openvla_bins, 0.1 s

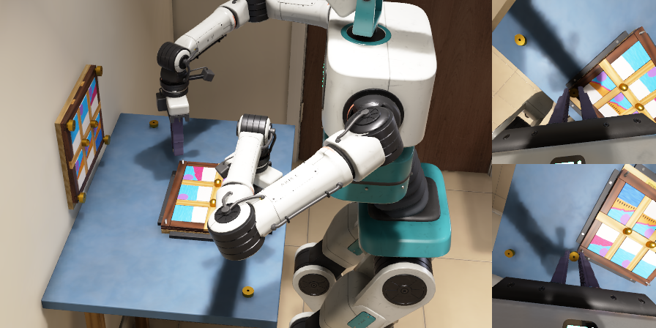R -174 -44 1948, -2 79 61, 22 60 -77, 22. L 13 135 1746, -1 80 61, -76 -40 51, 22. Base. Camera 1207, 1 -80 -60

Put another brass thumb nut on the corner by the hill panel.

130 130 126 128 124 125 26 128 128 128 128 128 128 26 128 128 128
